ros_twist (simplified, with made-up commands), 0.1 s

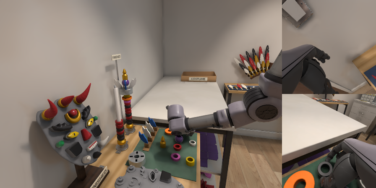R 374 -506 17, 30 -30 -91, -80 -60 -6, 22, tips 15 20 124, 23 71 125, 5 43 74, -11 40 66, -27 38 59. L 592 424 282, 0 0 -100, -100 0 0, 96, tips 15 12 123, 26 -105 124, 5 -106 125, -16 -106 122, -40 -102 103. Base. Camera 307 264 500, 35 -89 -30, -94 -34 -6

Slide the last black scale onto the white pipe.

right_twist: {linear: {x: 0.000, y: 0.000, z: 0.000}, angular: {x: 0.00, y: 0.00, z: 0.00}}
right_gripper: {position: 0.020}
right_thumb: {thumb_x: 0.000, thumb_y: -0.022, thumb_z: 0.000}
right_index: {index_x: -0.001, index_y: 0.015, index_z: 0.000}
right_middle: {middle_x: 0.000, middle_y: 0.000, middle_z: 0.000}
right_ring: {ring_x: 0.000, ring_y: 0.000, ring_z: 0.000}
right_little: {little_x: 0.000, little_y: 0.000, little_z: 0.000}
left_twist: {linear: {x: 0.000, y: 0.000, z: 0.000}, angular: {x: 0.00, y: 0.00, z: 0.00}}
left_gripper: {position: 0.096}
left_thumb: {thumb_x: 0.000, thumb_y: 0.000, thumb_z: 0.000}
left_index: {index_x: 0.000, index_y: 0.000, index_z: 0.000}
left_middle: {middle_x: 0.000, middle_y: 0.000, middle_z: 0.000}
left_ring: {ring_x: 0.000, ring_y: 0.000, ring_z: 0.000}
left_little: {little_x: 0.000, little_y: 0.000, little_z: 0.000}
cmd_vel: {linear: {x: 0.000, y: 0.000}, angular: {z: 0.00}}
